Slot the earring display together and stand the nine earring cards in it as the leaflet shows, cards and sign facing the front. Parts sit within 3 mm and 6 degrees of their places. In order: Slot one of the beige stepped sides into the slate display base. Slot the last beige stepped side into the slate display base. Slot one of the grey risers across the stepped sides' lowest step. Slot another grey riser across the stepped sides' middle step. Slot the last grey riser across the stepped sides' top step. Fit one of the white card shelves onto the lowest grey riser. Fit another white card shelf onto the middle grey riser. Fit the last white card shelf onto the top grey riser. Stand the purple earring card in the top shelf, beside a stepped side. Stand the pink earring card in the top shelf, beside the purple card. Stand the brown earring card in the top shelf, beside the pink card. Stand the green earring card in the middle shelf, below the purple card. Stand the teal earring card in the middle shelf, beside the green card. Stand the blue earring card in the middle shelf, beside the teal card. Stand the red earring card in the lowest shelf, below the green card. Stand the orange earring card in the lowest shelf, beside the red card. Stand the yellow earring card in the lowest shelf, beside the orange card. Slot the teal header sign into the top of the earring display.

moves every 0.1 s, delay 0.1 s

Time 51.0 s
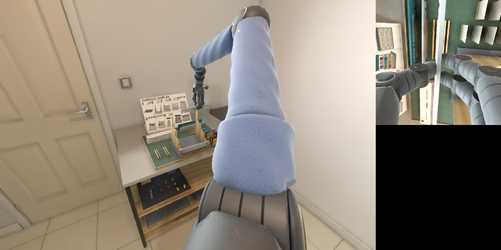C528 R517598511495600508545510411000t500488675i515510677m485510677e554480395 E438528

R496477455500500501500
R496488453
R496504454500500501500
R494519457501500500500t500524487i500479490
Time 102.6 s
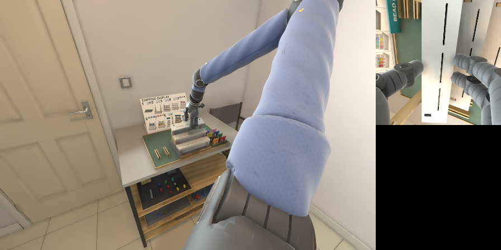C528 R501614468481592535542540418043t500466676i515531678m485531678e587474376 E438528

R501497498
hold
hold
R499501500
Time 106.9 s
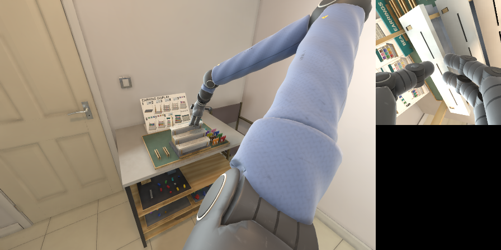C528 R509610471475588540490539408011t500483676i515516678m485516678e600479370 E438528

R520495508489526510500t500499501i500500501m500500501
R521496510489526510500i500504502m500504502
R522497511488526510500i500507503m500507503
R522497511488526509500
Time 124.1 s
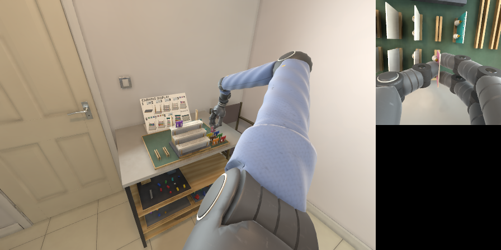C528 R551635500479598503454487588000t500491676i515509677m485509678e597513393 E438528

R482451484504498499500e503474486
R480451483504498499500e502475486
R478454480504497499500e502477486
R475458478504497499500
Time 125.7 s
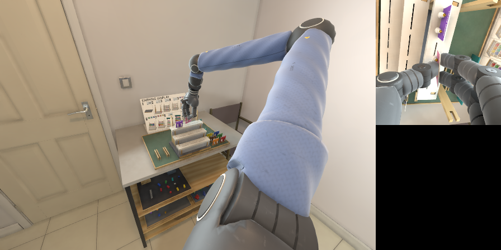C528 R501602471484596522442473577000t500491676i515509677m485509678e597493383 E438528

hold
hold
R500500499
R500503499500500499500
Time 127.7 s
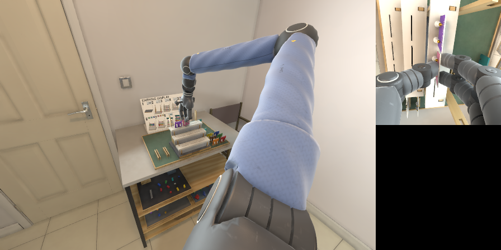C528 R496604468491598518452479585000t500491676i515509677m485508677e590495389 E438528

R507501503499500510500
R507502504499499511500
R508503505500499509500
R508502505501499506500
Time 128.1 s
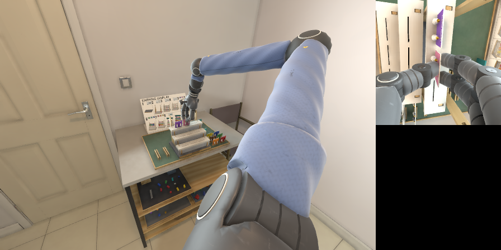C528 R498606470476596516455474586000t500491676i515509677m485508677e599500386 E438528

R505501502
hold
hold
Rt500519490i500485493m500483492
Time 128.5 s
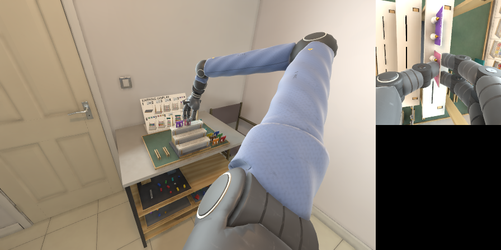C528 R499607471473595517455472585000t500491675i515510677m485508678e603501384 E438528

Rt500507497i500495498m500494498
Rt500499500i500501500m500501500
Rt500498500i500502500m500502500
Rt500497500i500503500m500503500
Rt500496500i500503500m500503500
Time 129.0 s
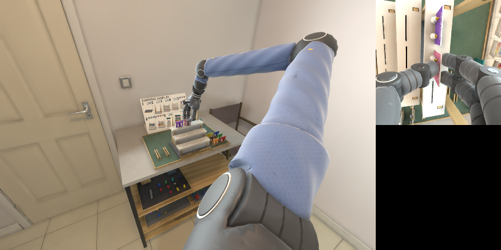C528 R499606471473595517456472585000t500489676i515512678m485511678e603501384 E438528

hold
Rt500497500i500501500m500502500
Rt500498500i500501500m500502500
Rt500498501
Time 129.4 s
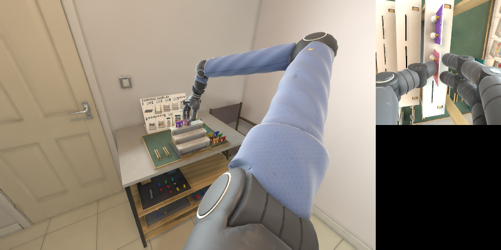C528 R499607471473595517456472585006t500485676i515514678m485514678e603501383 E438528

hold
hold
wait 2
R502489497
R506481495
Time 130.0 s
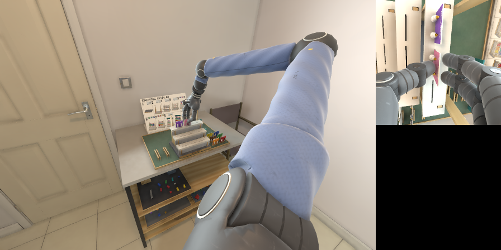C528 R499607471473595517456472585009t500484677i515515678m485515678e603501383 E438528

R513480493499500500500
R521486492497500499500e505489490
R533497494496500499500e507490488
R543508495496500498500
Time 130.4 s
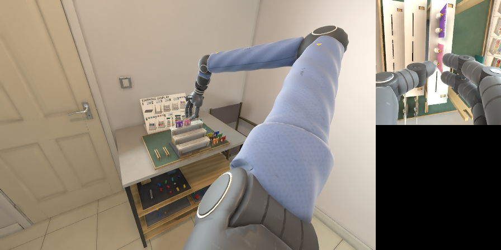C528 R505600469473595515455474586009t500484677i515515678m485515678e605497379 E438528

R546518497496500498500
R545523500497500499500
R542528503497500499500
R541530505497500498500
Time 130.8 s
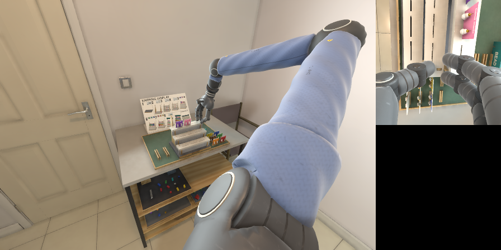C528 R524608469475596510455479587009t500484677i515515678m485515678e610495373 E438528

R537533507497500498500
R534535509497500498500
R529537511498500498500
R524536511498500498500
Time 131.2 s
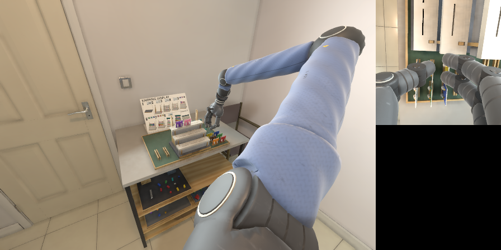C528 R540622472477597505454485588009t500484677i515515678m485515678e611499375 E438528

R515530508498500498500
R506522504
R501510501
hold
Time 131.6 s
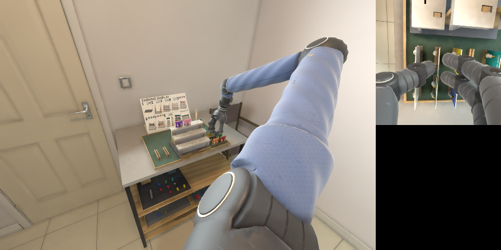C528 R547636476479598502454488588009t500484677i515515678m485515678e609505380 E438528

hold
hold
R499505499
R497512499
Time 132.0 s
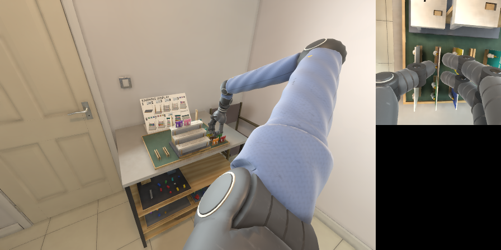C528 R547637476479598502454488588009t500484677i515515678m485515678e609505381 E438528

R496514499
R497511499
R498505498
hold
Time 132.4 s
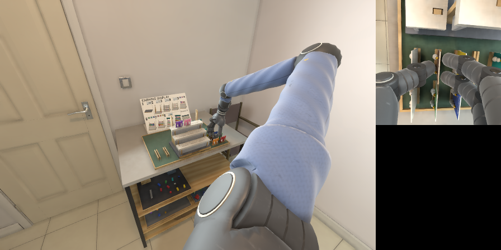C528 R546643476479598502454488588009t500484677i515515678m485515678e608508383 E438528

hold
Rt500505500i500496500m500495500
Ri500495500
Rt500506500m500494500
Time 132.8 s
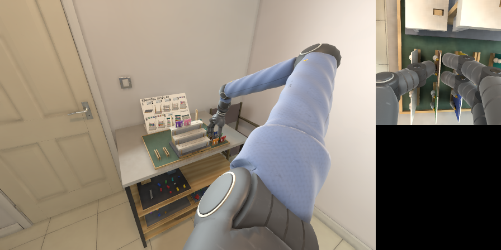C528 R545643476479598502454488588008t500485677i515515678m485514678e608509383 E438528

Rt500505500i500495500m500495500
Rt500505498i500497499m500496498
Rt500514492i500489495m500488494
Rt500524486i500482491m500481490
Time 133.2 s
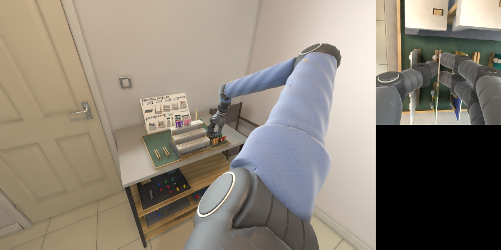C528 R545643476479598502454488588000t500490677i515510678m485510679e608509383 E438528

Rt500526484i500479489m500478489
hold
Rt500525486
R501493498
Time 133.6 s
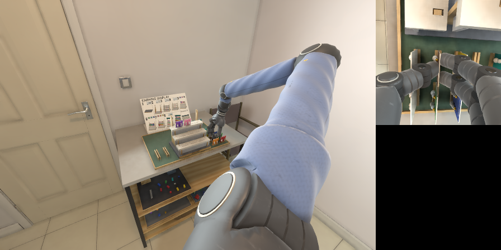C528 R545644476479598502454488588000t500492675i515509677m485509678e608509383 E438528

R501487498
R500478498e497491498
R498469499501499500500
R495459500503498499500
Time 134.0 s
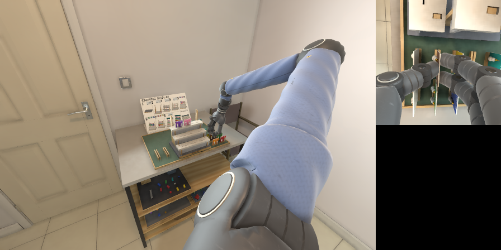C528 R545637476479598502454488588000t500492675i515509677m485509678e608506381 E438528

R491452501504498499500
R487449501505498499500
R481451500505497499500
R473455498505497499500
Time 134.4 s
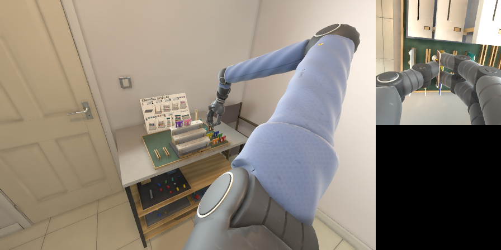C528 R541617477480598509451483585000t500492675i515509677m485509678e609497376 E438528

R466461496505497499500
R460468496505496498500
R456475497506496498500e484494510
R459486501506497498500e484498513
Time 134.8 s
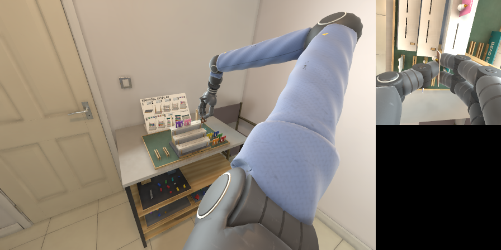C528 R525602476482597515446477581000t500492675i515509677m485509678e605490375 E438528

R468495504506497498500
R482504503504497499500
R494508501
R499505499
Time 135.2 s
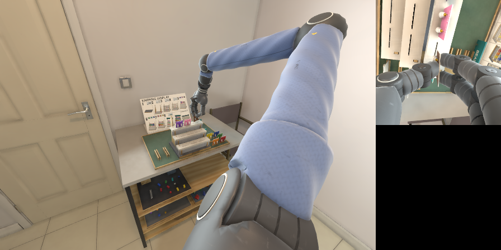C528 R514602478484596521442474577000t500492675i515509677m485509678e600490379 E438528

hold
R500498498
hold
hold
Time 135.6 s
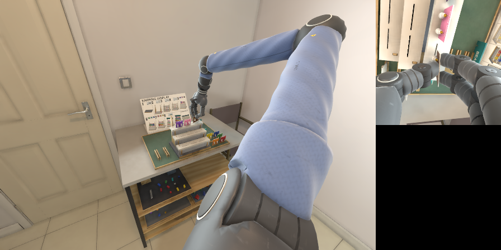C528 R514603478484596521442473577000t500492675i515509677m485509678e600491380 E438528

R501500499
R500502499499501500500
R500502499
R499500499499500499500
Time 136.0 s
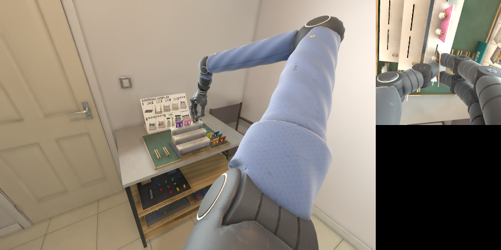C528 R514604478484597521442474577000t500492675i515509677m485509678e600491380 E438528

R498499498498500498500
R496500497496500497500
R495500496496501497500
R495500495496502497500
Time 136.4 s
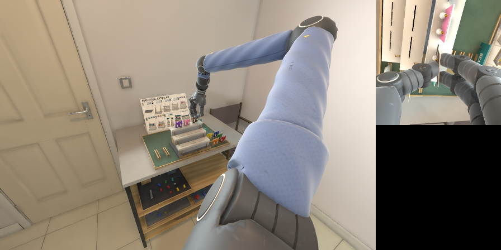C528 R513604477487598517442479578000t500492675i515509677m485509678e597491382 E438528

R495500494497505498500
R495500494498507499500
R495500494501508501500
R496501495504508502500
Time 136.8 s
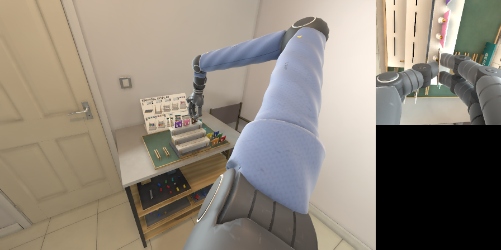C528 R511604476490598515448482584000t500492675i515509677m485509678e593491385 E438528

R497499496
hold
R499498499
hold
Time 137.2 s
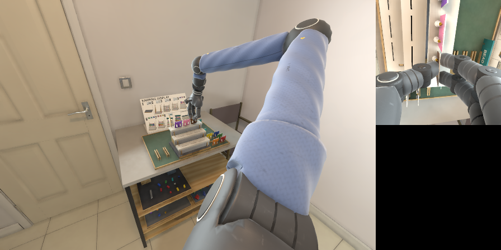C528 R509605475490598519453479586000t500492675i515509677m485509677e595493384 E438528

R500498499500500501500
R502499500499500504500
R504500501499500508500
R507501503499500510500
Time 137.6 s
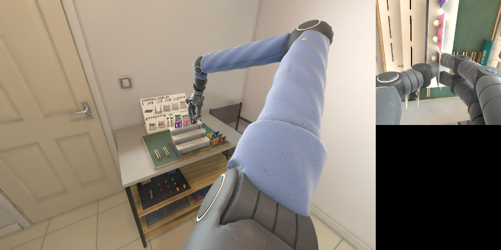C528 R510605475486597518454478586000t500492675i515509677m485509677e596493384 E438528

R508502504500499510500
R508502505500499509500
R508502504500499506500
R505501502
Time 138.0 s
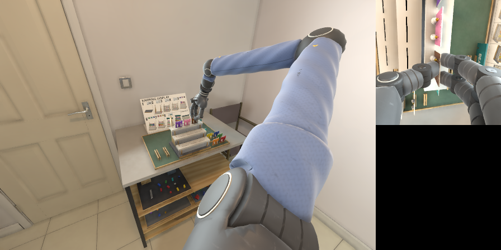C528 R512606478473595516456473586000t500492675i515509677m485509678e605498380 E438528

R501499500501500501500
R500499499501500501500
hold
hold
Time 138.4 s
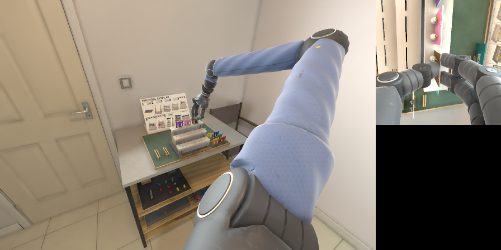C528 R513607478471594517457472586000t500492675i515510677m485509678e607499380 E438528

Rt500518490i500484492m500483492
Rt500506497i500494498m500494498
Rt500499500i500501500m500501500
Rt500498500i500502500m500502500
Rt500497500i500503500m500503500
Rt500497500i500503500m500503500
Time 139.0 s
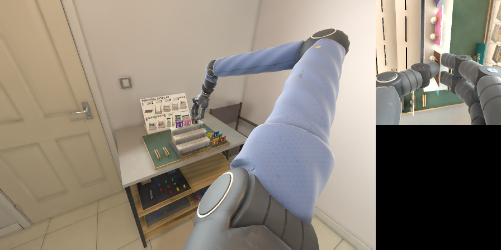C528 R513606478471594517457472585000t500490676i515512678m485511678e607499380 E438528

Rt500497500
Rt500497500m500502500
Rm500502500
Rt500498501
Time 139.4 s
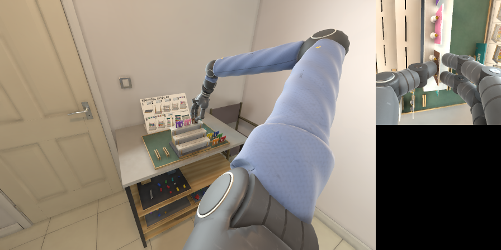C528 R513607478471594517457472585005t500486676i515514678m485513678e607499379 E438528

Rt500498501i500501500
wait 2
R503490497
R506482496
R512481495499500499500
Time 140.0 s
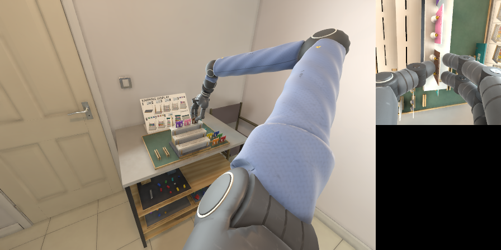C528 R513606478471594517457472585009t500484677i515515678m485515678e607499379 E438528

R519487494498500499500
R530496496497500499500e502492492
R541506498496500498500
R544517501496500498500
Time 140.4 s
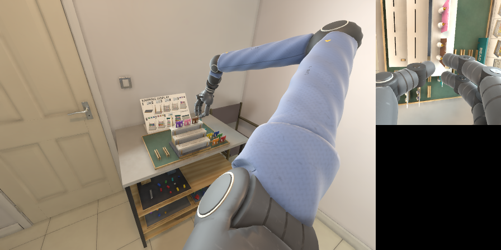C528 R522601477473595514456474586009t500484677i515515678m485515678e609494374 E438528

R542526504497500498500
R539532506497500498500
R536534506497500498500
R535534507498500498500
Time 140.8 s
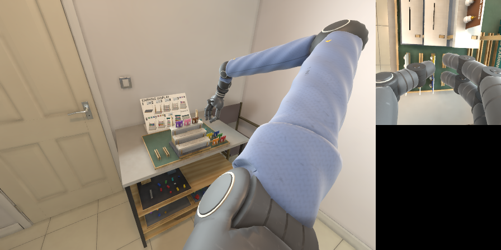C528 R540612479475596509455480587009t500484677i515515678m485515678e610495374 E438528

R534535507498500498500
R533535507497500498500
R531533507497500498500
R523527505498500498500
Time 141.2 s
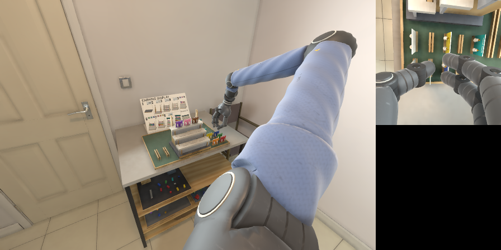C528 R555628482477597504455485588009t500484677i515515678m485515678e609501378 E438528

R514519503499500498500
R505509500
hold
hold
